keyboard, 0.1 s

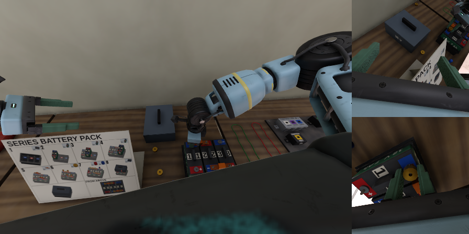R 74 488 271, 0 100 1, 14 -1 99, 26. L -339 279 255, 64 57 51, 62 1 -79, 110. Base. Camera 613, 0 75 66, 100 0 0

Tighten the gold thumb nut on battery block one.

R> e10 x9
